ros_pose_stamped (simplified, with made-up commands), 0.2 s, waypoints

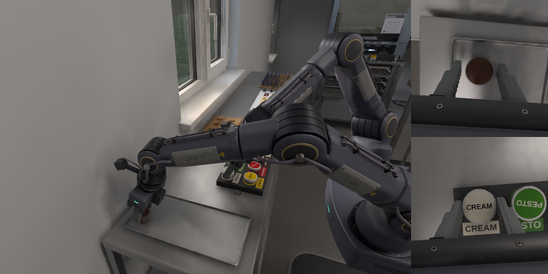R 517 86 48, 42 0 -91, 1 -100 0, 46. L 697 346 42, 34 1 -94, 0 -100 -1, 48. Base. Camera 335 729 556, 33 -81 -49, -93 -37 -3
right_pose: {position: {x: 0.5171, y: 0.0856, z: 0.0480}, orientation: {x: -0.977, y: -0.004, z: -0.215, w: 0.000}}
right_gripper: {position: 0.0462}
left_pose: {position: {x: 0.6968, y: 0.3462, z: 0.0420}, orientation: {x: -0.985, y: -0.001, z: -0.174, w: 0.003}}
left_gripper: {position: 0.0484}
base: {forward: 0.0000, left: 0.0000, turn_left: 0.000}

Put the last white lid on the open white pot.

right_pose: {position: {x: 0.5165, y: 0.0861, z: 0.0448}, orientation: {x: -0.977, y: -0.004, z: -0.215, w: 0.000}}
right_gripper: {position: 0.0434}
left_pose: {position: {x: 0.6961, y: 0.3463, z: 0.0373}, orientation: {x: -0.985, y: -0.001, z: -0.174, w: 0.003}}
base: {forward: 0.0001, left: -0.0003, turn_left: 0.000}
